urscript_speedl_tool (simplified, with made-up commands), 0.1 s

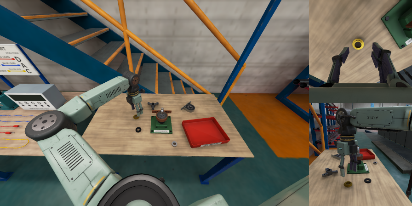R -125 520 490, 0 100 0, 72 0 -70, 63. Base. Camera 603, 0 68 74, 100 0 0

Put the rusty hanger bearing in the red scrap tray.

speedl(in_tool([0.071, 0.117, -0.190, -0.05, -0.05, 0.59]), a=5)
rq_move(95)
set_base([0.000, 0.000, 0.00])
